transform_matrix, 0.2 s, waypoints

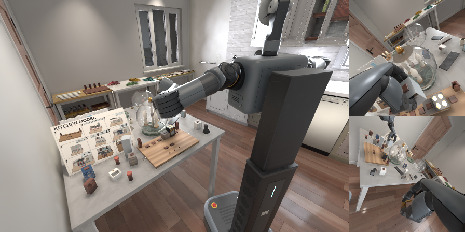R 512 -251 1206, 1 0 -100, 42 91 0, 1, tips 17 35 124, 25 60 124, 6 45 64, -14 43 56. L 400 462 1107, -2 -8 -100, -83 -56 6, 44, tips 17 -14 124, 26 -75 125, 6 -75 125, -14 -43 56. Base. Camera -527 587 1524, 87 -20 -45, -25 -97 -5
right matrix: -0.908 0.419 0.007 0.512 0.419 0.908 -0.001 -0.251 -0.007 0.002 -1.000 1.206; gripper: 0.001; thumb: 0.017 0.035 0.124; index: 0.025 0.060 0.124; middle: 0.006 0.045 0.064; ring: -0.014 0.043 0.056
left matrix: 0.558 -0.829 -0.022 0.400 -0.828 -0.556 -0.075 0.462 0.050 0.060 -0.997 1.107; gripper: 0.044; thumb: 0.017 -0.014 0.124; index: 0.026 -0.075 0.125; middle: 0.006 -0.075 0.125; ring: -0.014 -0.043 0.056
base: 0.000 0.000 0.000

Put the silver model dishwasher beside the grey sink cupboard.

right matrix: -0.908 0.419 0.007 0.512 0.419 0.908 -0.002 -0.250 -0.007 0.002 -1.000 1.205; gripper: 0.000; thumb: 0.018 0.041 0.121; index: 0.024 0.053 0.122; ring: -0.013 0.043 0.057
left matrix: 0.472 -0.881 -0.014 0.380 -0.881 -0.472 -0.019 0.487 0.010 0.021 -1.000 1.068; gripper: 0.030; thumb: 0.019 -0.036 0.120; index: 0.025 -0.064 0.123; middle: 0.006 -0.064 0.122; ring: -0.013 -0.043 0.056
